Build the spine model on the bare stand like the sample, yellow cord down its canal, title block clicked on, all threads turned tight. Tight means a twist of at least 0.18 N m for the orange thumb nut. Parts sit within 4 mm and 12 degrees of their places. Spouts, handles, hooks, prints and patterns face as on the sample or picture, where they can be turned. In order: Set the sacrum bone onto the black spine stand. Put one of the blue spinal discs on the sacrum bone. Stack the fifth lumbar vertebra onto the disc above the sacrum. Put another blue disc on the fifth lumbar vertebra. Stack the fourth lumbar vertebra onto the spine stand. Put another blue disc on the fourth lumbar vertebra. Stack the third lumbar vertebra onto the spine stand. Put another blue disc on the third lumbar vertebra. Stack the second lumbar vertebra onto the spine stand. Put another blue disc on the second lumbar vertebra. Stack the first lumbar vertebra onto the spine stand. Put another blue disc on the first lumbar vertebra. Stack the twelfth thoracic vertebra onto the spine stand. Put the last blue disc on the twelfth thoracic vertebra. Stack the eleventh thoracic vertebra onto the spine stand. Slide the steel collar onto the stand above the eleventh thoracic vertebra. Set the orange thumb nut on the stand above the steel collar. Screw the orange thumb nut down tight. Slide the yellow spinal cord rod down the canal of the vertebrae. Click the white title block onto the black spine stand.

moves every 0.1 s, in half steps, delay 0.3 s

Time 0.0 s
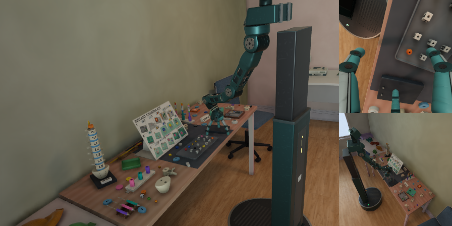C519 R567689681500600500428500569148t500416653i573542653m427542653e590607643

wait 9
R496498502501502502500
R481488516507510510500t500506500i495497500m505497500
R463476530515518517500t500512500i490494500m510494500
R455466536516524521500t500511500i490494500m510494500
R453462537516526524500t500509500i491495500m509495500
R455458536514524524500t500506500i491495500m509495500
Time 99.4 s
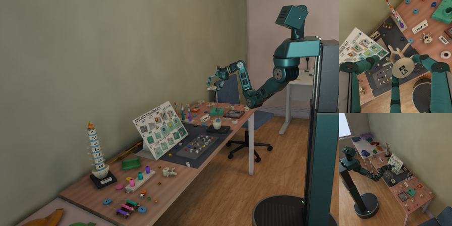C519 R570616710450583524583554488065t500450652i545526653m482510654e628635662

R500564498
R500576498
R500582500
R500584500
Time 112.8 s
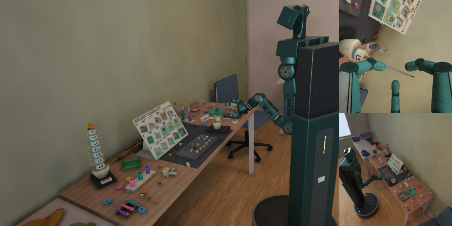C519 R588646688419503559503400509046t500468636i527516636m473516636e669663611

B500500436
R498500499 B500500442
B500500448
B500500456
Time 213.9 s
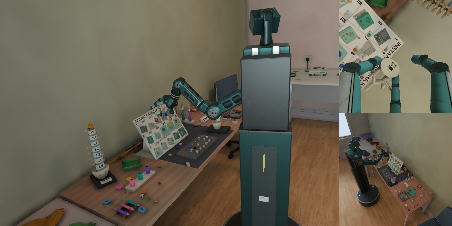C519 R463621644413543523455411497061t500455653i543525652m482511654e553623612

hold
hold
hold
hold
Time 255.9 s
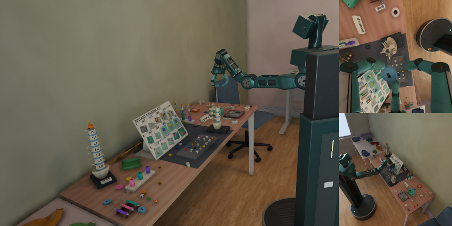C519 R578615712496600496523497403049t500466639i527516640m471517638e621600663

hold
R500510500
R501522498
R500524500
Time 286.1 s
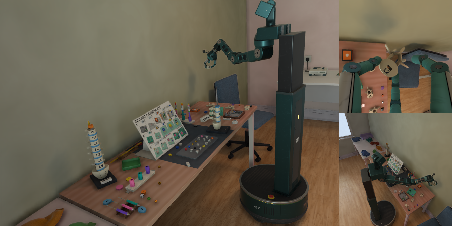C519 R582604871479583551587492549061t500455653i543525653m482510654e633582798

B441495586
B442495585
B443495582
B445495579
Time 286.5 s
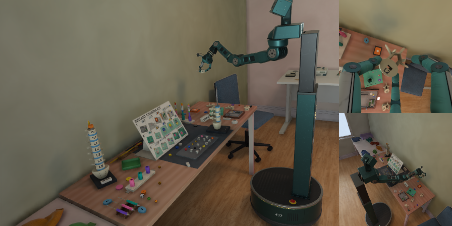C519 R563604827467583544572492569061t500455653i543525653m482510654e630582769

B448496576
B451496571
B453496568
R500502502 B457497563
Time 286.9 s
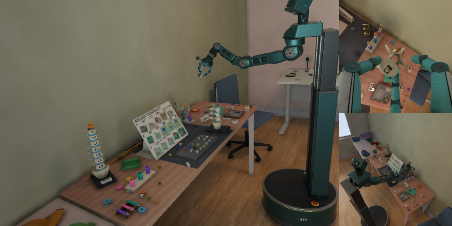C519 R556603786458583536555492583061t500455653i543525653m482510654e635582741

R502500502 B462497555
B466498548
B471498542
R497502503 B475498534
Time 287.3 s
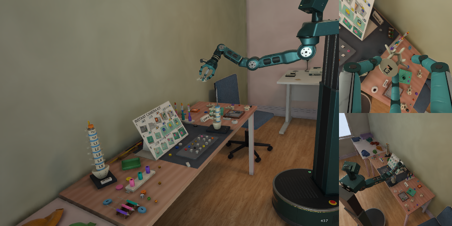C519 R558603744451583526536492593061t500455653i543525653m482510654e644582720

B481498527
R499500502 B487499517
R500500504 B492499510
hold
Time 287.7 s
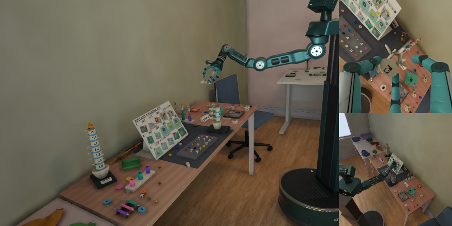C519 R563603722448583520524492597061t500455653i543525653m482510654e652582707

hold
hold
hold
hold
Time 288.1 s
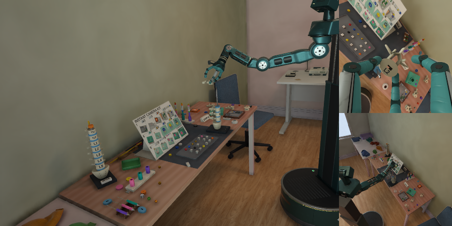C519 R566603719448583519522492597061t500455653i543525653m482510654e655582704

hold
R500500500
hold
hold
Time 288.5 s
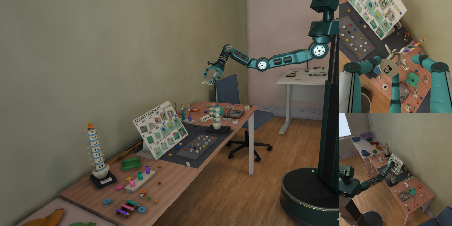C519 R565603718448583519521492597061t500455653i543525653m482510654e655582704

hold
R521500496502500501500
R542502494504502502500
R546508494
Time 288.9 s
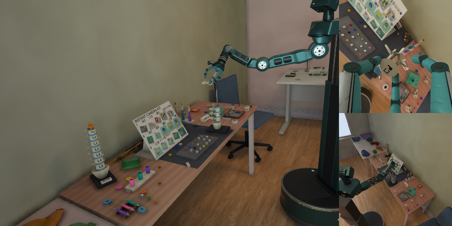C519 R565604718448583518521492597061t500455653i543525653m482510654e655582704

R537510495503502499500
R523512497
R512514499
R503514499
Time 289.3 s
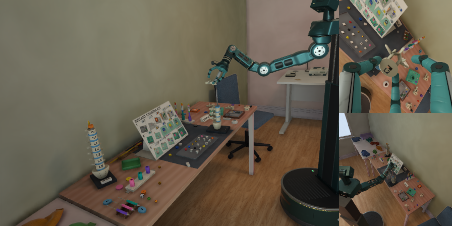C519 R572604717447582520522490597061t500455653i543525653m482510654e657591704

R501512498
R501508498
R500506500
R500508500
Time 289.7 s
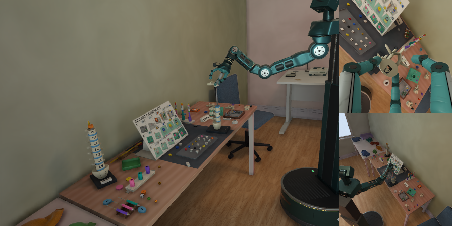C519 R574607717448583521522489597061t500455653i543525653m482510654e659596703

R500506500
R500504500
hold
hold
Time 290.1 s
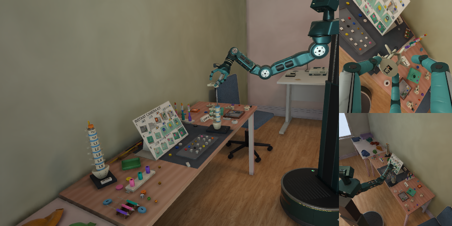C519 R574609717448583521522489597061t500455653i543525653m482510654e659597703

hold
R500512500
R500522500502500501500
R500524500
R498516499
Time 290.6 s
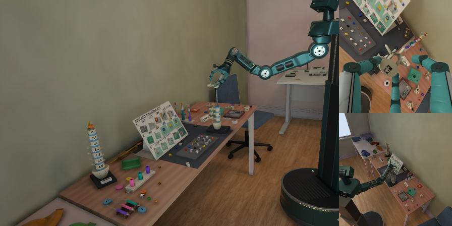C519 R574609717448583521522489597061t500455653i543525653m482510654e659597703

R500510500
R503506499
R500504500
hold
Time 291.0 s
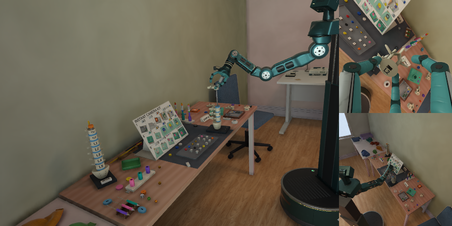C519 R574614717448582522522489597061t500455653i543525653m482510654e660600702

R500502500
R503502499
R503506499
R500506500
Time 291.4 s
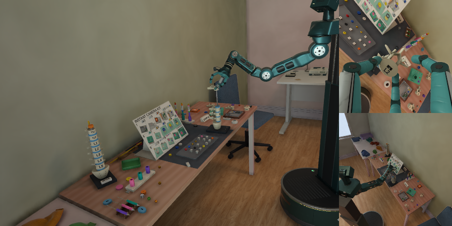C519 R574615717448582522522489597061t500455653i543525653m482510654e661600702

R499504502
hold
R500500500
hold
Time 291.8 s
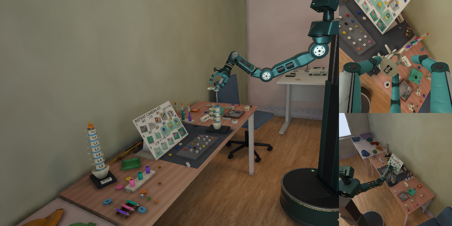C519 R574616717448582522522489597061t500455653i543525653m482510654e661601702

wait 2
R500514500
R500530500498500499500
R500550500
R500560500
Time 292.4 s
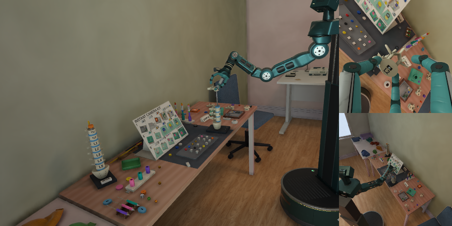C519 R574616717448582522522489597061t500455653i543525653m482510654e661601702

R500570500
R500572500
R500572500
R500564500
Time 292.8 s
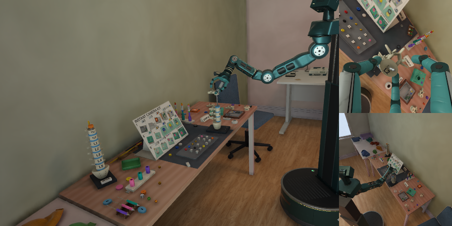C519 R574625717448583521522489597061t500455653i543525653m482510654e663606701

R500552500
R500538500
R500526500
R500516500
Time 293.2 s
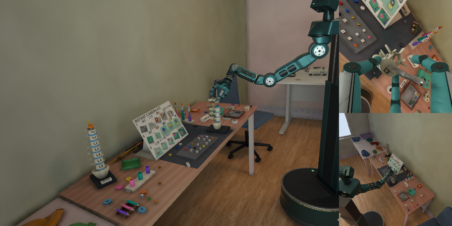C519 R574640717448583521522489597061t500455653i543525653m482510654e667612700

R500508500
hold
hold
hold
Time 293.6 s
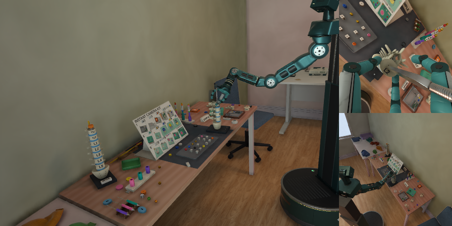C519 R574646717448583521522489597061t500455653i543525653m482510654e668614700

Rt500500499m501499499
R500498500t500499500m501500500
Ri501501500m499500500
Rt500499500i502501500m499501500
R501496498t500499500i503502500m498501500
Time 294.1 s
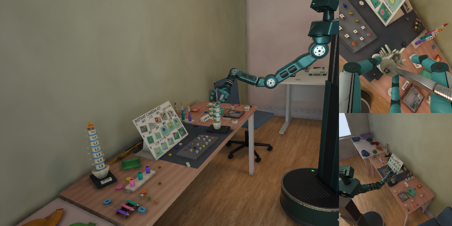C519 R574646717448583521522489597061t500455653i543525653m482511654e668614700

Rt500497500i503502500m496502501
R500494500t500493500i505503500m483510501
R500490500i503502500m480512500
R500482500i501501500m481511498
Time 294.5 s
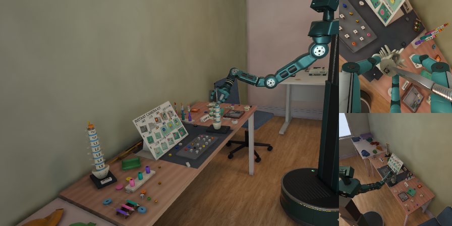C519 R574646717448583521522489597066t500452653i545526653m479512654e668614700

R500476500i498499500m488507498
R500468500m493504498
R500466500m496502499
R500478500
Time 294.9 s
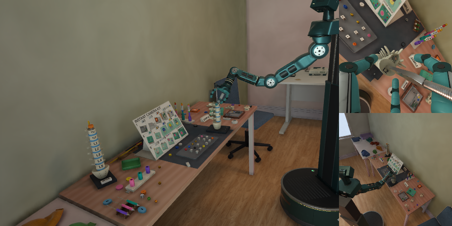C519 R574644717448583521522489597087t500446653i549528653m461522655e668613700

R500492500
Rm499501500
hold
R504496500t500502500i498499500m502499500
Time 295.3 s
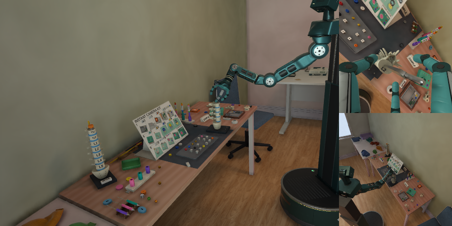C519 R574638717448583521522489597091t500446653i547527653m454526653e666611700

R524478495497494503500t500508500i493496500m507496500
R547460492493488506500t500511498i490494497m510494497
R567456492494482508500t500512494i490494494m510494493
R571464492501480513500t500511489i490494488m510494487
R551478494512478516500t500511486i490494486m509495486
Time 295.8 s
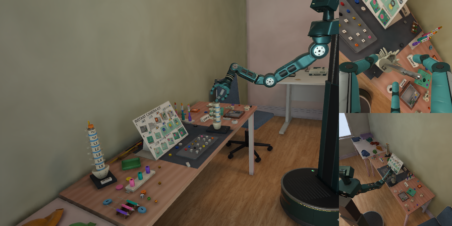C519 R576636716447583520521490597087t500448653i545526653m456526653e667612701

R526490496521480516500t500509494i495497498m504498499
R510498498528482515500t500510498i488493496m512493497
R505500498530482516500t500497502i499499497m501499497
R504500500531482514500t500497498
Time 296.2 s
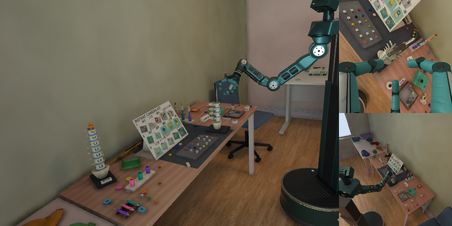C519 R588628715438577513509490599054t500464642i530517641m470517641e675620702

R504498502531482514500t500499496i501501496m499501496
R504498500531482514500t500501497i502501499m498501499
R504500500529480513500t500501498
R504500500529480513500i502501501
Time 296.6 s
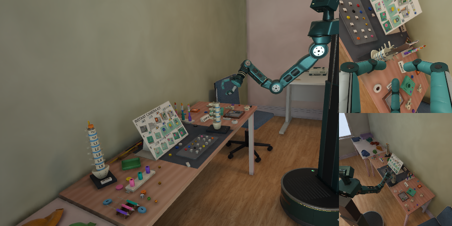C519 R590628715428566519498470595044t500467640i525515637m475515637e678625700

R505500502530480511500
R505498502531480509500
R505498502531480509500
R504500502531480509500
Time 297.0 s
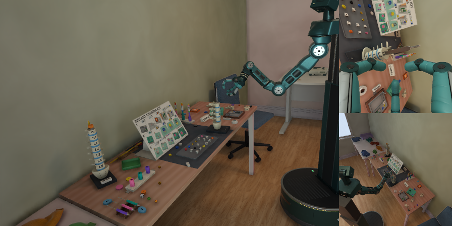C519 R590627715419554521489450586046t500469637i527515636m473515636e682629697

R504498502531480509500
R504498502530478507500
R504498502530478507500
R504498502530478507500
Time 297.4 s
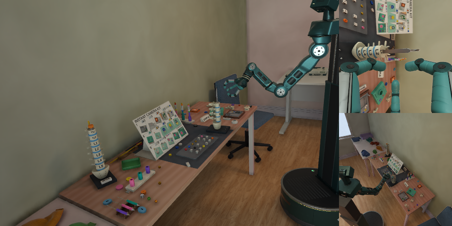C519 R591626715412544520482431570046t500469636i527516636m473516636e685632696

R505498502531478505500
R505498502531478505500
R504498502531478505500
R504498502530478502500
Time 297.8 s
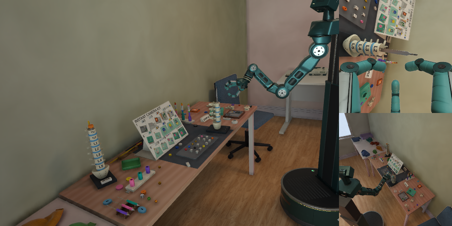C519 R592626715407535514476417550046t500469636i527516636m473516636e687633696

R504498502530478500500
R504496502530478500500
R504496502530476500500
R503496503530476500500
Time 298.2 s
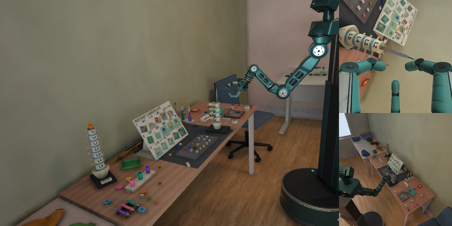C519 R593625715405530506472408526046t500469636i527516636m473516636e689634696

R503498503527478499500
R502500501518486499500
R502500501507496499500
hold
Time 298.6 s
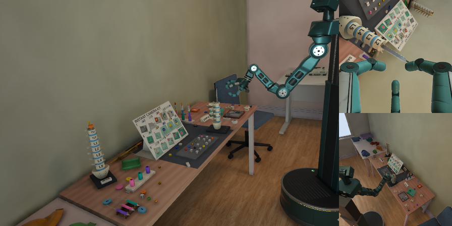C519 R593625716405530496470405500046t500469636i527516636m473516636e688634697

hold
hold
hold
B502500498
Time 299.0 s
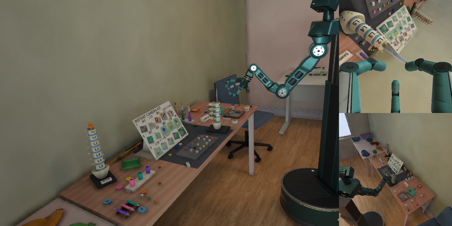C519 R594625716405531493470405491046t500469636i527516636m473516636e688633697

B507500494
R498500499 B515500487
B524500482
B533500479
R495504502 B541500475
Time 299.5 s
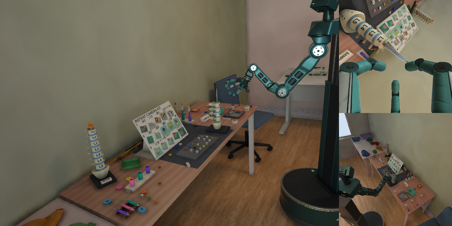C519 R594624718405531495470405492046t500469636i527516636m473516636e687633698

B548500467
B554499460
B559499454
B564498448
